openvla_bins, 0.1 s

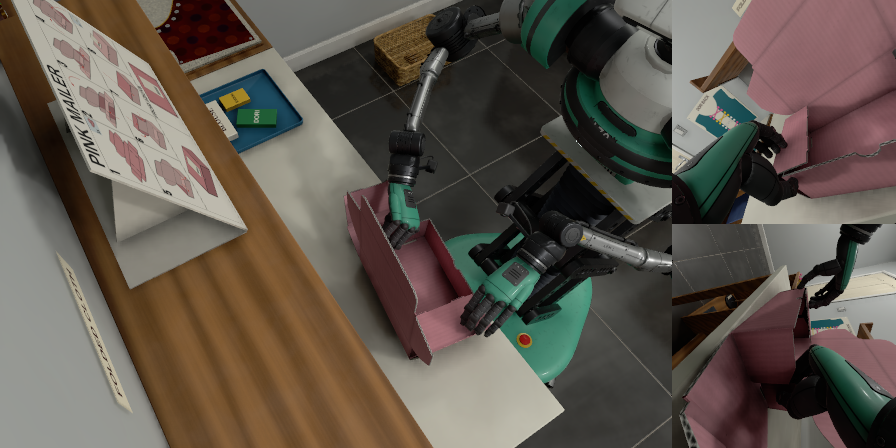R 105 45 1190, -54 72 43, 48 68 -55, 0, tips 11 38 124, 21 50 125, 4 49 125, -13 50 121, -28 51 109. L 277 174 1067, -25 74 63, 71 -30 63, 48, tips 15 -21 124, 20 -84 126, 4 -83 125, -12 -82 121, -27 -83 109. Base. Camera 1884, 1 -51 -86

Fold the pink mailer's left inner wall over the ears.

128 128 128 128 128 128 0 128 128 128 128 128 128 128 128 128 128 128 128 128 128 128 127 128 128 126 132 123 79 128 127 128 128 129 128 128 129 128 128 129 128 128 129 128 128 128 128
